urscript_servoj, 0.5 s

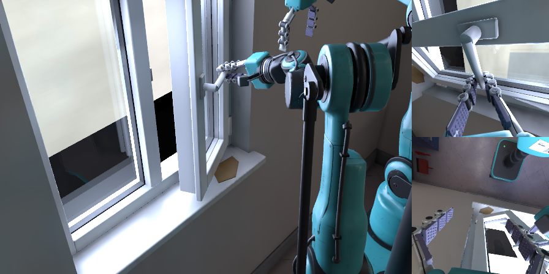R joints 22 9 85 0 90 -22, 478 -357 497, 0 0 -100, 0 100 0, 116. L joints -47 16 123 -60 49 -10, 586 -178 440, 92 -4 -38, 38 18 91, 16. Torso joints 283. Camera -152 676 1051, 56 -58 -59, -73 -68 -3
servoj([0.3795, 0.1509, 1.4915, 0.0003, 1.5706, -0.3787]) # right
rq_move(0) # right
servoj([-0.8255, 0.2734, 2.1547, -1.0428, 0.8534, -0.1713]) # left
rq_move(220) # left
set_torso([0.283])

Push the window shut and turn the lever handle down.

servoj([0.3786, 0.1576, 1.4931, 0.0000, 1.5721, -0.3777]) # right
servoj([-0.7082, 0.2478, 2.1673, -0.8791, 0.6433, -0.3895]) # left
rq_move(255) # left
